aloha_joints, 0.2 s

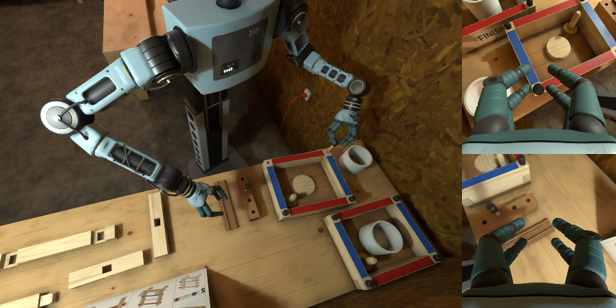R joints -40 73 -3 122 64 -17 74, 382 -261 149, 53 47 -71, 65 -76 -1, 41, tips 18 -29 131, 19 28 131, -19 29 131, -19 -29 132. L joints -11 36 11 108 68 -73 41, 454 294 186, 41 -51 -76, -76 -65 2, 24, tips 19 20 132, 19 -20 131, -19 -20 131, -19 20 131. Torso joints 836. Base. Camera 571 -379 906, -39 32 -86, 58 81 4
[-0.184, 0.621, 0.184, 1.879, 1.192, -1.270, 0.713, 0.22, 0.019, 0.020, 0.132, 0.019, -0.020, 0.131, -0.019, -0.020, 0.131, -0.019, 0.020, 0.131, -0.703, 1.276, -0.060, 2.122, 1.125, -0.303, 1.299, 0.36, 0.018, -0.029, 0.131, 0.019, 0.028, 0.131, -0.019, 0.029, 0.131, -0.019, -0.029, 0.132, 0.836, 0.000, 0.000, 0.000]

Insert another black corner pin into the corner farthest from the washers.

[-0.184, 0.631, 0.196, 1.900, 1.201, -1.288, 0.732, 0.13, 0.019, 0.014, 0.132, 0.019, -0.015, 0.131, -0.019, -0.015, 0.131, -0.019, 0.015, 0.131, -0.701, 1.276, -0.061, 2.121, 1.126, -0.304, 1.299, 0.36, 0.018, -0.028, 0.131, 0.019, 0.028, 0.131, -0.019, 0.029, 0.131, -0.019, -0.028, 0.132, 0.836, 0.000, 0.000, 0.000]
